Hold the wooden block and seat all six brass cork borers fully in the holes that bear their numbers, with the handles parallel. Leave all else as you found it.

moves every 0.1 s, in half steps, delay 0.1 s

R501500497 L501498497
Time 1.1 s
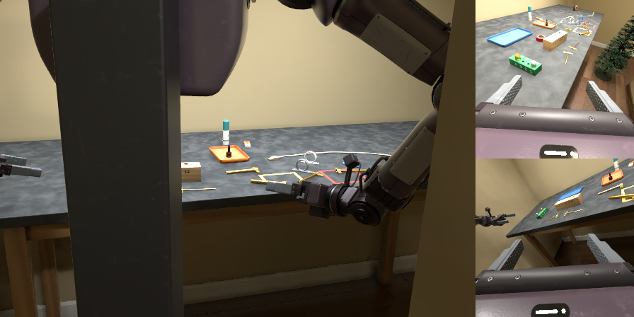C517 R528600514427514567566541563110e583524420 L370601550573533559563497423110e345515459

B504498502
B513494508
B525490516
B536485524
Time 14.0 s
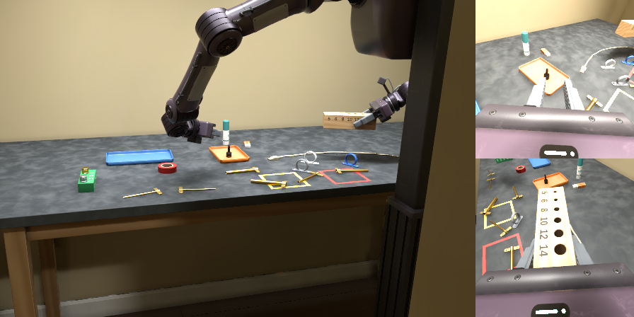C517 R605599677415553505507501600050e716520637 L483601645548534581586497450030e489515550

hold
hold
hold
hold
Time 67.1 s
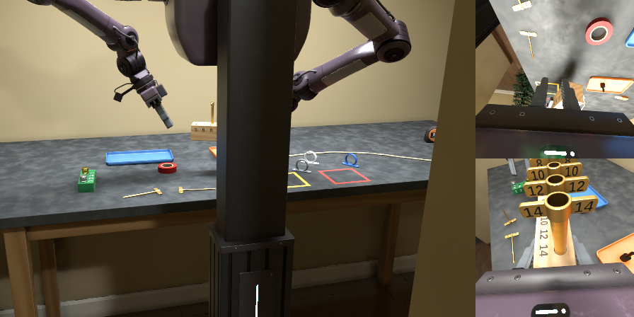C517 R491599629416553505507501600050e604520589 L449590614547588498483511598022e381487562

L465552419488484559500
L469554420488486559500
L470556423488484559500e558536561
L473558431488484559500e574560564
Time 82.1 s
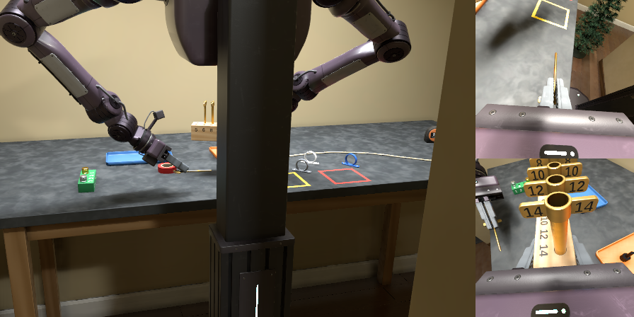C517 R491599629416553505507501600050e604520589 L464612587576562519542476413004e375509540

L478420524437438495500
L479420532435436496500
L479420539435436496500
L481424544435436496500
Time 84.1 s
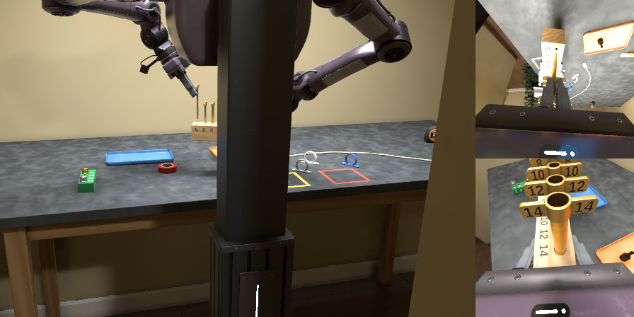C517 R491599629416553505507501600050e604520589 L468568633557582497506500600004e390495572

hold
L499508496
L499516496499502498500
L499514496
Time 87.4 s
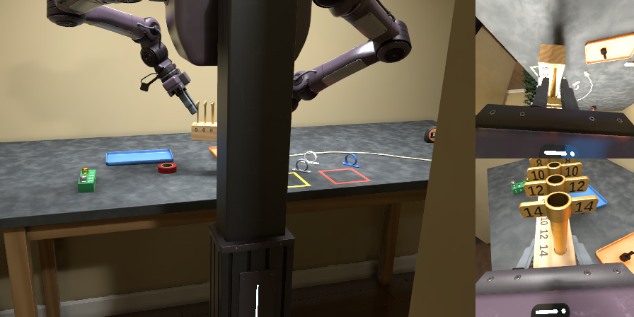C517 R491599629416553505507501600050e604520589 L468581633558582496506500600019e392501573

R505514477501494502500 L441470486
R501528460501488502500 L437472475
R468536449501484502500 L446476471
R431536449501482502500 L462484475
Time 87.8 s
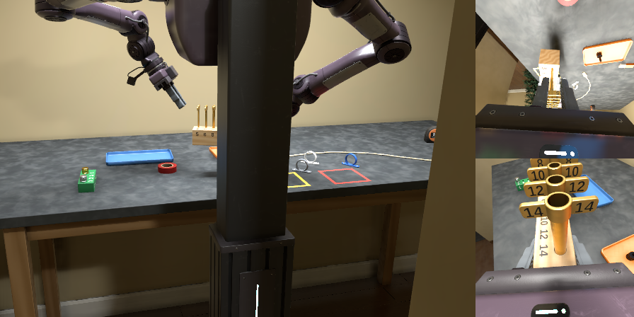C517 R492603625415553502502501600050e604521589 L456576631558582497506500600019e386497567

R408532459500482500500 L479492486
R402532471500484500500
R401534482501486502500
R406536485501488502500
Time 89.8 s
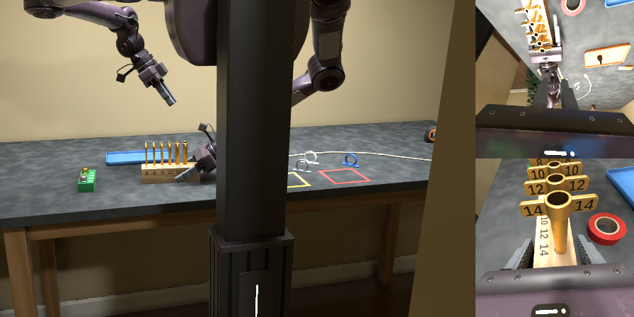C517 R453629614417553484482501598075e563542597 L451574628558581496506500600019e383496563

hold
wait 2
R502498499 L504498499
hold
hold
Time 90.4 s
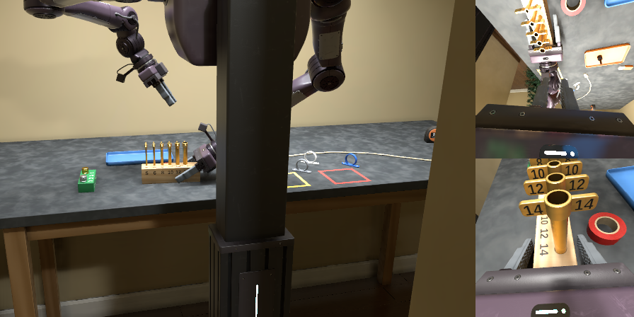C517 R453629614417553484482501598075e563542597 L451574628558581496506500600019e383496563

L501498497
hold
R504496499
R519484500
R535468503
R547458508
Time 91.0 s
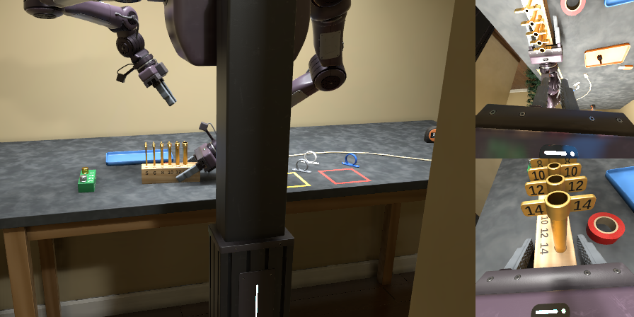C517 R455627615417553484482501598075e565541597 L451574628558581496506500600019e383496563

R553454508
R556452505500500500500
R557452500
R558454496
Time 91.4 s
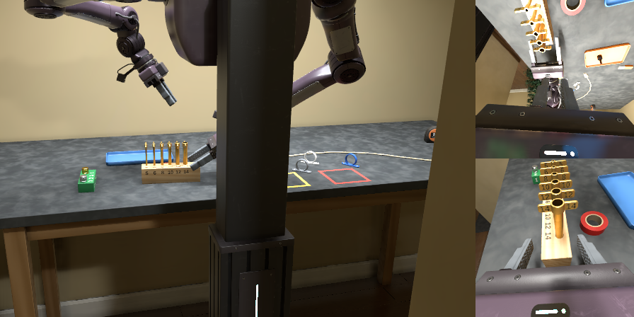C517 R466618617417553485482500598075e579536597 L451574628558581496506500600019e383496563

R557456494
R544466494
R530478494
R515488495
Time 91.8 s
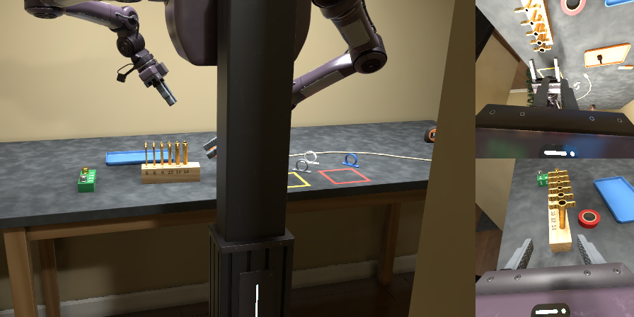C517 R478609616417553485482500598075e591528596 L451574628558581496506500600019e383496563

hold
hold
hold
hold
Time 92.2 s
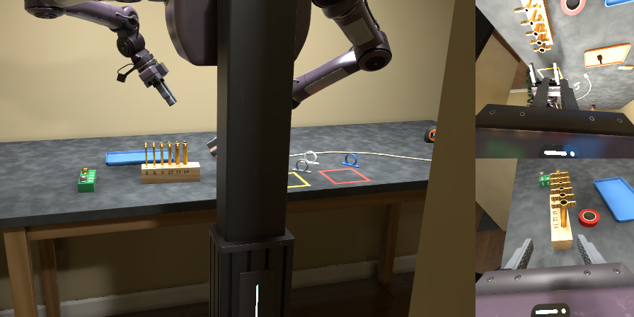C517 R480607616417553485482501598075e593527595 L451574628558581496506500600019e383496563

hold
hold
hold
hold
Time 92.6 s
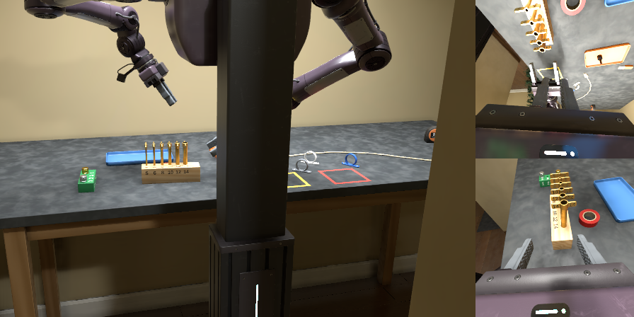C517 R480607616417553485482501598075e593527595 L451574628558581496506500600019e383496563

hold
hold
hold
hold
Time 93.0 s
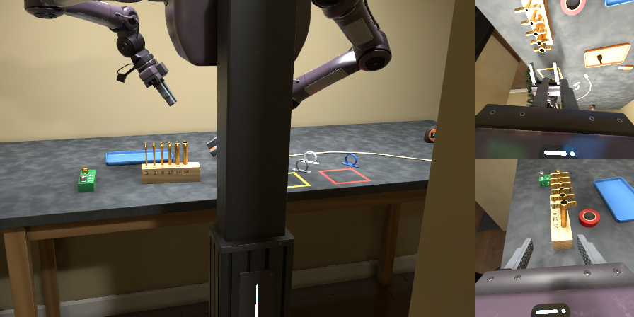C517 R480607616417553485482501598075e593527595 L451574628558581496506500600019e383496563

done
